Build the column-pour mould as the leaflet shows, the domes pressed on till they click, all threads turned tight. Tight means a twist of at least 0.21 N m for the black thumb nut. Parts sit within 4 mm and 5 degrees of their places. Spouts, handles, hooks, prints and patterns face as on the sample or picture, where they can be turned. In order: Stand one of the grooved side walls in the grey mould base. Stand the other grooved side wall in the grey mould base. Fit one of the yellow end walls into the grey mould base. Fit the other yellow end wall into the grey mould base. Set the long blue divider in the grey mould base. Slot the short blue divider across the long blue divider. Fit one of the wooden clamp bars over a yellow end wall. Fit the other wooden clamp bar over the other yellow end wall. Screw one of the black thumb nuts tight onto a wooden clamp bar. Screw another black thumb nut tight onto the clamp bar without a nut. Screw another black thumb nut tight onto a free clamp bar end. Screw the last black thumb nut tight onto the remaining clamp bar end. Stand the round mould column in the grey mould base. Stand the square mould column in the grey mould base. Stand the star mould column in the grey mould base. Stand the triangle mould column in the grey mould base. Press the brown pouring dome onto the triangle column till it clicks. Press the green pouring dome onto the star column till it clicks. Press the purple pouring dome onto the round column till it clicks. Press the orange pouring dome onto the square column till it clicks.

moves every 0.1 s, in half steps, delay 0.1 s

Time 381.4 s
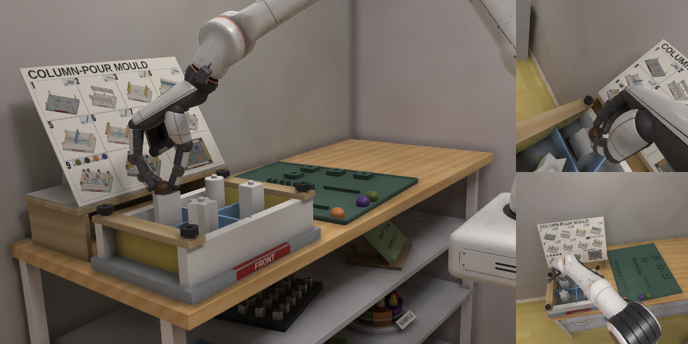C513 R450562520500600500402500519017t521545676i535586678m508581677r485561579l469560572e577456501

R506532501t504537486i496481494m499485493
R504534502
R504536502
R504538502
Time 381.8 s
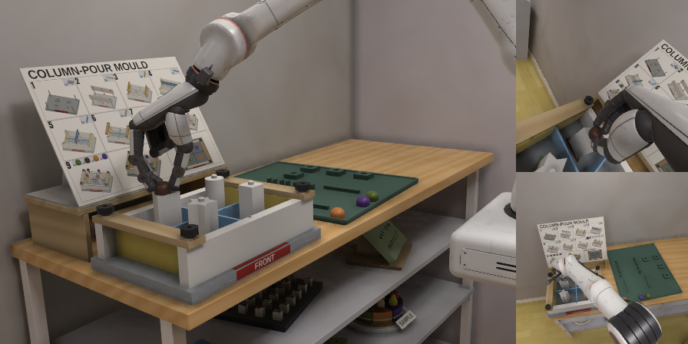C513 R450562520499600500402499519017t521545676i535585678m508581676r485561579l469560572e577456501

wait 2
R504526502
R504516502
R504506502
R504496502
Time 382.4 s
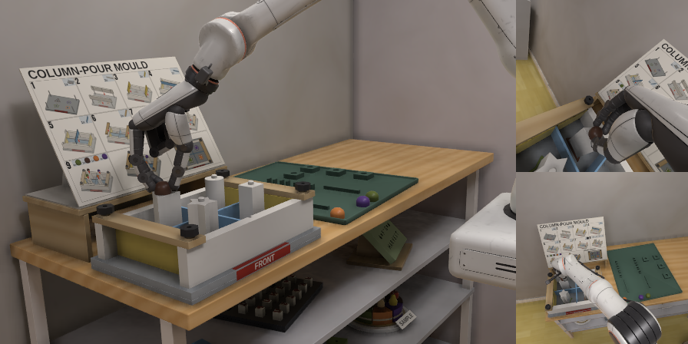C513 R450562520500600499402500519017t521545676i535586679m508581677r485561579l469560572e577456501

R504490502
R504484502
hold
R503490500
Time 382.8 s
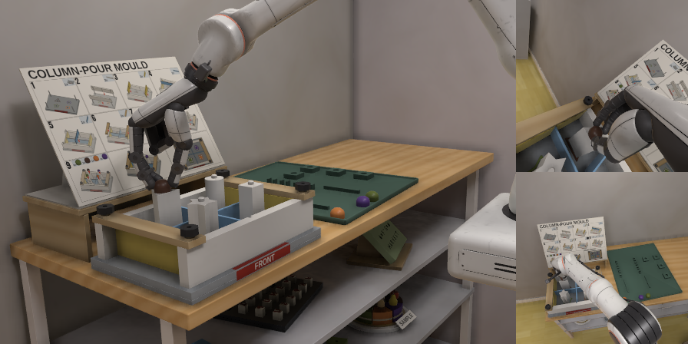C513 R450560520500600499402500519017t521546676i535587679m508581677r485561579l469560572e578456501

hold
hold
R504498499
R504502499
R503506500
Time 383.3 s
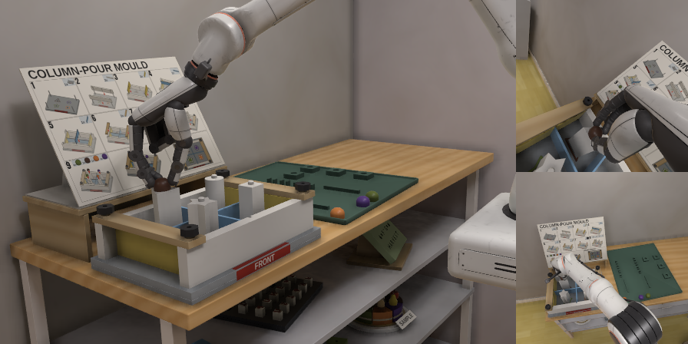C513 R450560520500600500402500519017t521546676i535587679m508581677r485561579l469560572e578456501

R503508500
R504506502t504535487i496479492m500484492
R506502501
hold
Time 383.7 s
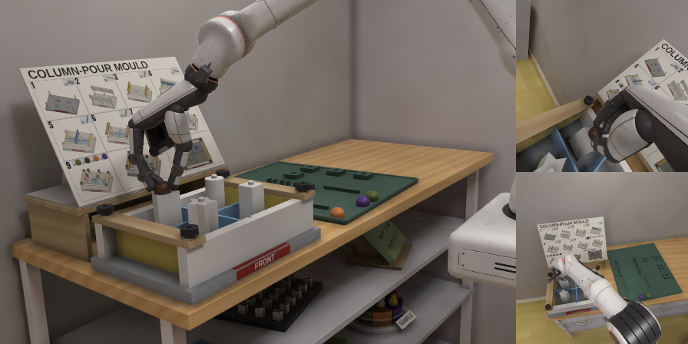C513 R450561520500600500402500519017t521546676i535586679m508581677r485561579l469560572e577456501

R503502500
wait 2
Rt503527491i496485495m500489494
Rt501509497i499495498m500496498
Rt500499500i500501500m500501500
Rt500499500i500501500
R503502500t500499500i500502500m500503500
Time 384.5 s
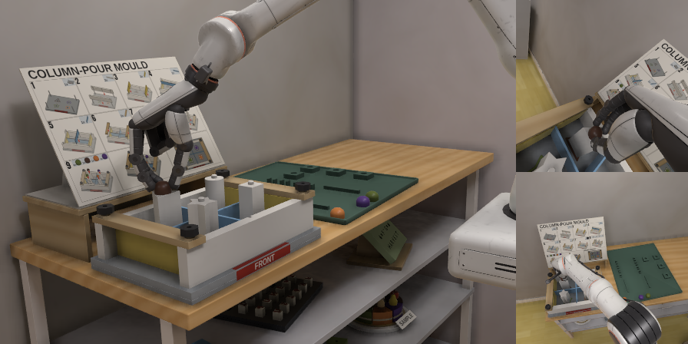C513 R450562520500600500402500519020t522544677i536587679m508581677r485561579l469560572e577456501

Rt500499500i500502500m500503500
Rt500496500i500506500m500509501r500499502l500499502
Rt500492500i499509500m500511501
Rt500492499i498507499r500497509l501497507
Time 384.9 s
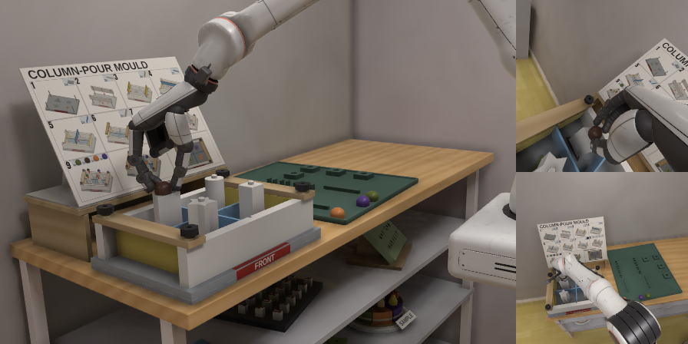C513 R450562520500600499402500519028t521541677i536592679m508588678r485560580l468559573e577456501

Rt500496500i498502499m501505500r500498506l502496506
Rt500501500r501497506l502498508
Rt500503500r501498505l501499505
R503496500t500503500i500499500l500501504
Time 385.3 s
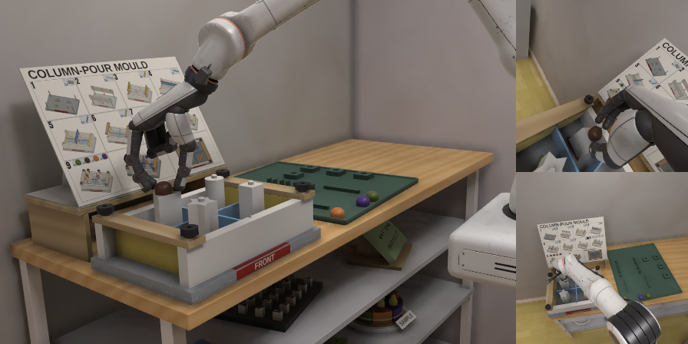C513 R450562520500600499402500519039t521536677i534596678m509595678r486557588l470555581e577456501

R503490500r500500503l500500503
R503482500r499500502
R510474503r499501502
R516468508r500501502
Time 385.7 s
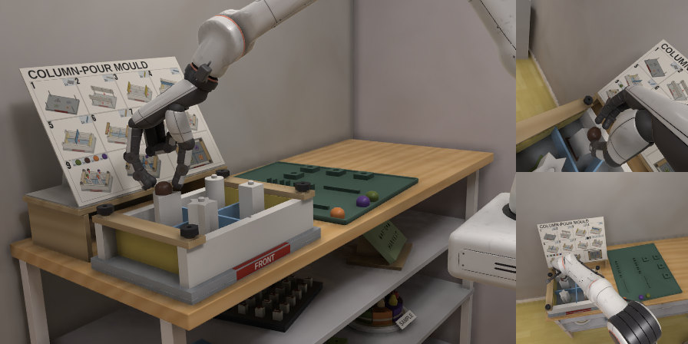C513 R450560520500600499402500519036t522538676i534595678m509595678r486556592l469555585e578455501

R527468518
R539474527500498500500
R555482537500496500500
R567490546500494500500
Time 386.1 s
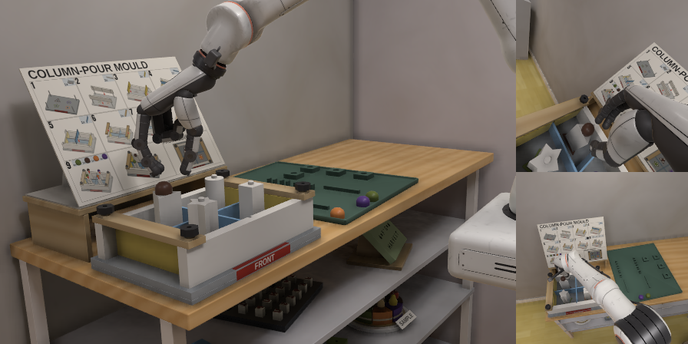C513 R456554525500600500402500518036t522538676i534595678m509595678r486557594l469555585e585452502

R580502554500494500500
R587516561499492498500
R592522564499492498500
R592524564500494497500
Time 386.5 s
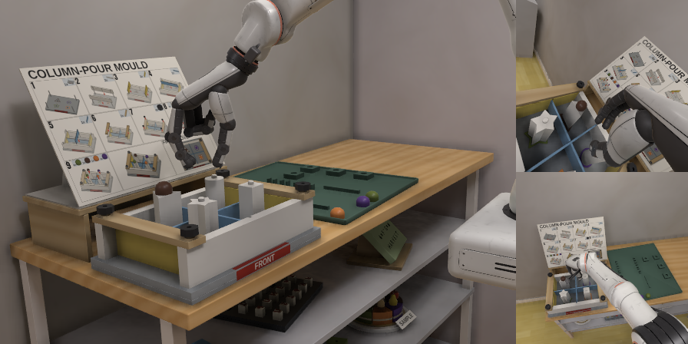C513 R473556537499600500401499512036t522538676i534595678m509595678r486557594l469555585e596448504

R594526563500494497500
R594528563500492497500
R593528566502492499500
R591526563500492500500
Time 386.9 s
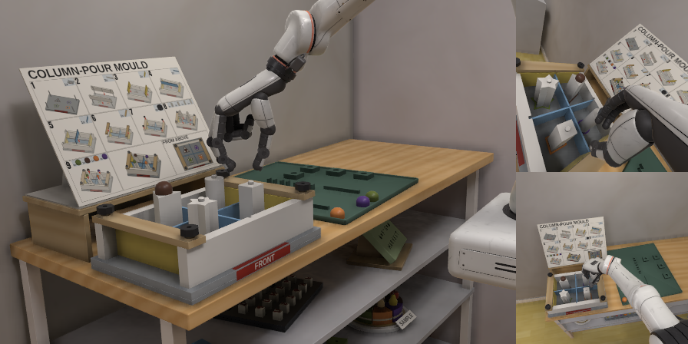C513 R493562551499600500400499508036t521538676i534595678m509595678r486557594l469555585e603446506

R594528563500492497500
R592528564500492497500
R591530563500492497500
R591530563500494497500
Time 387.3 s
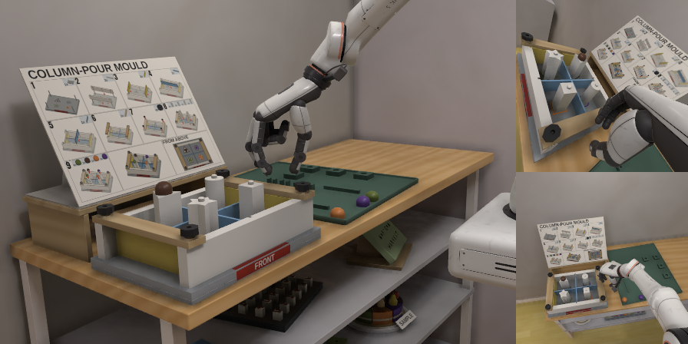C513 R513568564499600500400499502036t521538676i534595678m509595678r486557594l469555585e607446509

R592532564500494497500
R592532564500492497500
R591534563500492497500
R591534563500492497500
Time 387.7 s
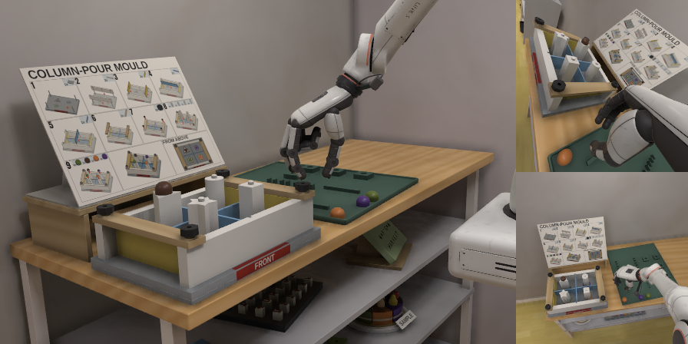C513 R532574578498600500400498497036t521538676i534595678m509595678r486557594l469555585e609447517

R591534563501492494500
R588532562501494494500
R582530557500494497500
R575528550500494497500
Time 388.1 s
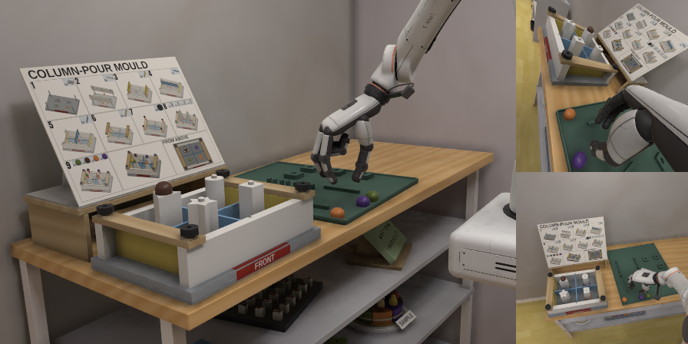C513 R551581591499600500400499492036t521538676i534595678m509595678r486557594l469555585e612451527

R563524541500494497500
R548518532500496497500
R533512523
R522506514500498497500
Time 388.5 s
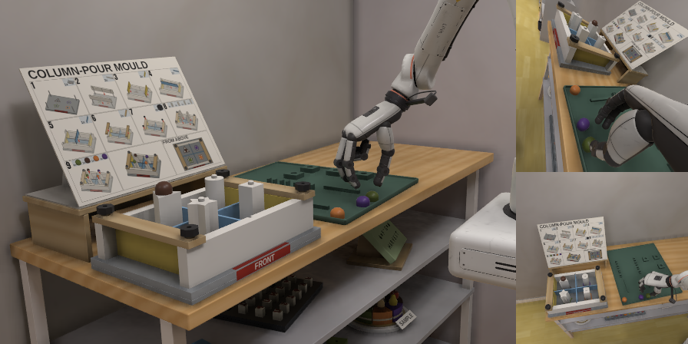C513 R563586600499600500401499488036t521538676i534595678m509595678r486557594l469555585e614454535

R511502505
hold
hold
hold
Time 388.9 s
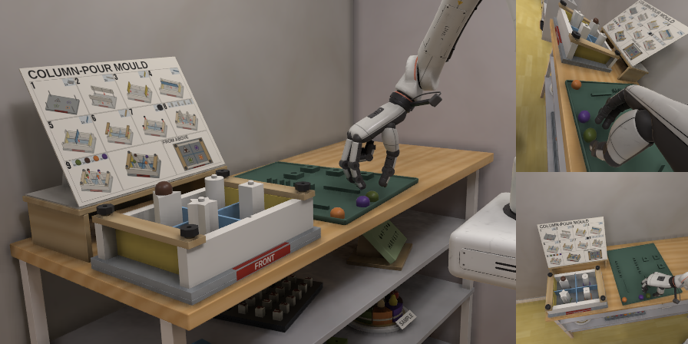C513 R565587601500600500401500487036t521538676i534595678m509595678r486557594l469555585e614454535

hold
hold
R498500497
hold
hold
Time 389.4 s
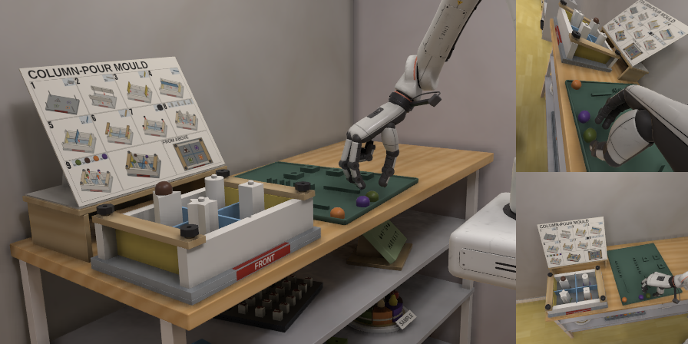C513 R565587601500600500401500487036t521538676i534595678m509595678r486557594l469555585e614454535

hold
R502504499
R502512499
R500520497
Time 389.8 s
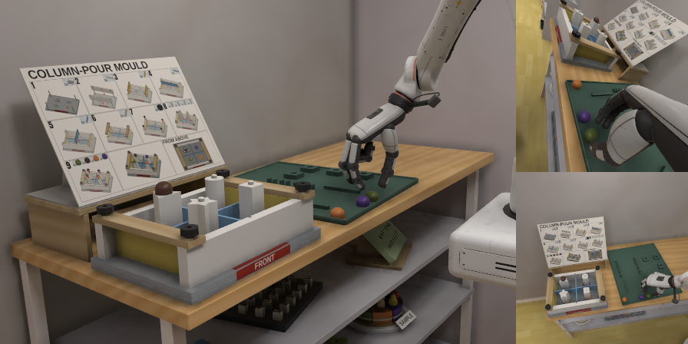C513 R565588601500600500401500487036t521538676i534595678m509595678r486557594l469555585e614455536

R500524497
R502520499
R502512499
R500506500
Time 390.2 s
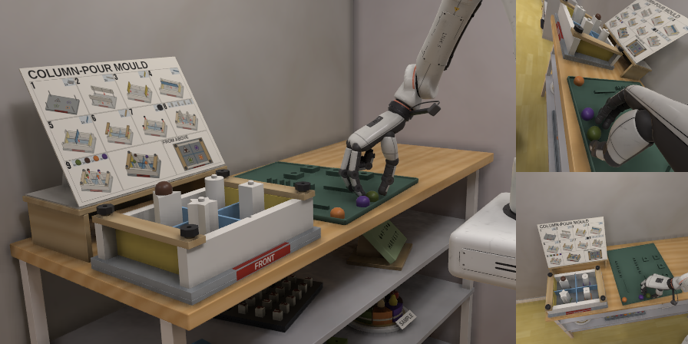C513 R565593601500600499401500487036t522538676i534595678m509595678r486557594l469555585e613456538

hold
R500502497
hold
R500502497501500502500t500502500i500498500m500497500
Rt500504500i500496500m500495500
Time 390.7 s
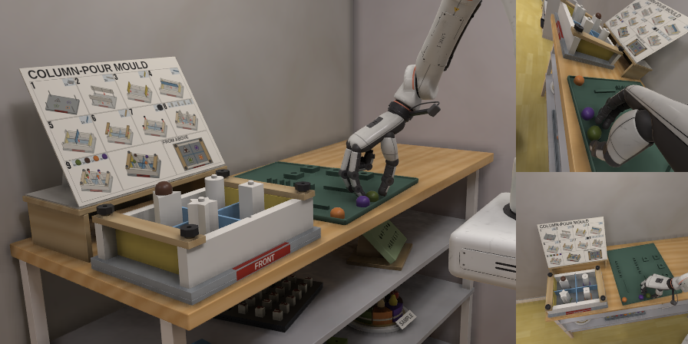C513 R565593601501600500401501488036t522538676i534595678m509595678r486557594l469555585e613456538

Ri500496500m500495500
Rt500505500i500496500m500495500
Rt500505500i500496500m500495500
Rt500505500i500496500m500495500
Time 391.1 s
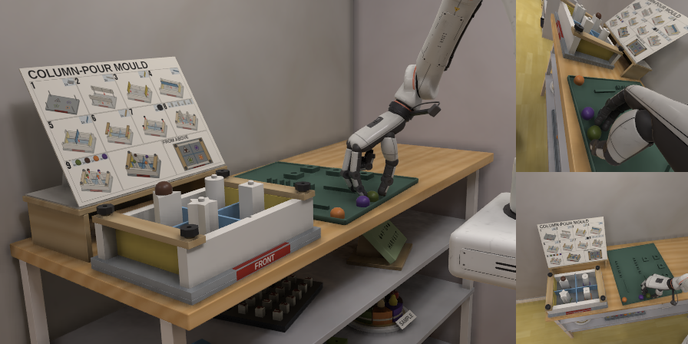C513 R565593601501600500401501488027t522540677i534590678m509588678r486557594l469555585e613456538

Rt500506500i500496500m500495500
Rt500506500i500496500m500495500
Rt500504499i500498500m500495500
Rt500501499i500501500m500495500
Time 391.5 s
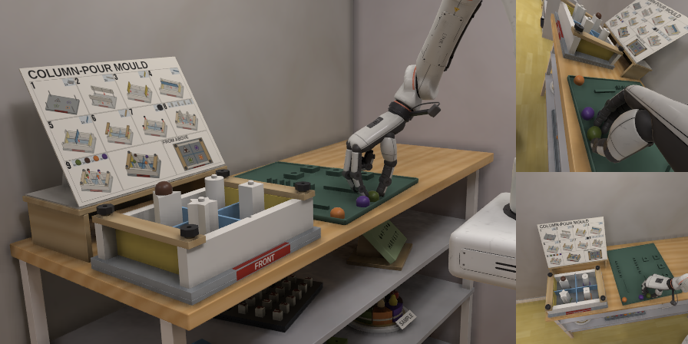C513 R565593601500600500401500488020t521543677i534587678m509582678r486557594l469555585e613456538

Ri500501500m500495500
Rm500498500
Rt501511498i499494499m500497498r500500499l501500499
Rt501519495i499491497m499494496r500500496l501501496
Rt502525492i498488496m499490494
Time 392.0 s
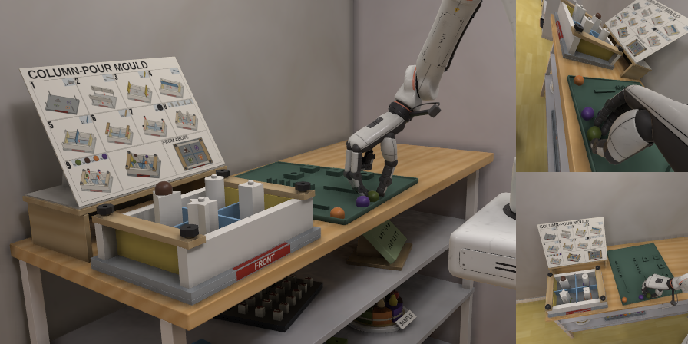C513 R565593601500600500401500488018t521543677i534587678m509579678r486557593l470555584e613456538

R500494497t502524493r500500496l501501496
R499484498i498488496r499500496l501501496
R495472493m500491496r499500496
R488464486r500501496l500501497
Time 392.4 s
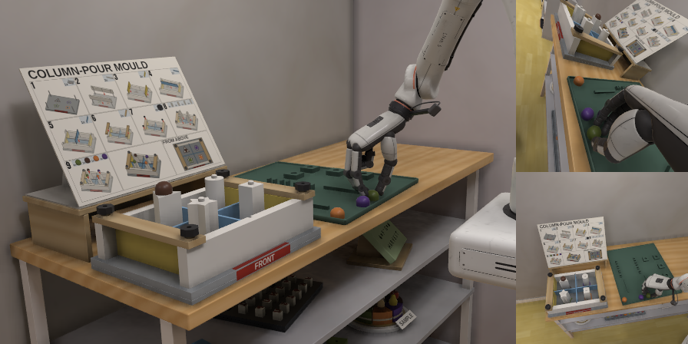C513 R565591601500600500401500488016t521546676i534587678m508578677r486557587l470557579e614455536

R478458476500502500500i497487496r500501496l500501497
R469456466
R458454454500504500500m499490495r500501496l500501497
R447456442
